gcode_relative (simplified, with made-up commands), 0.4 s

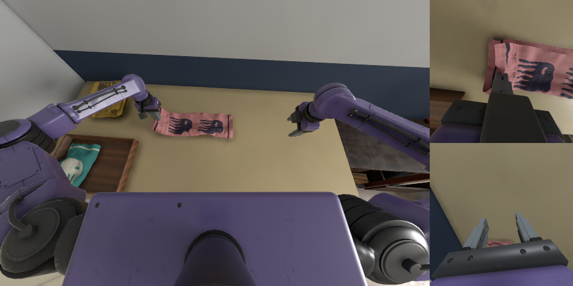R 414 -323 972, 20 -1 -98, -98 3 -20, 60. L 532 294 869, -1 -7 -100, -3 -100 7, 2. Base. Head 0 66. Camera 109 0 1486, 41 0 -91, 0 -100 0

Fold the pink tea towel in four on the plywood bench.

T2 G91 G1 X0.7 Y13.9 Z-31.7 A-3.3 B0.0 C0.0 S0.0
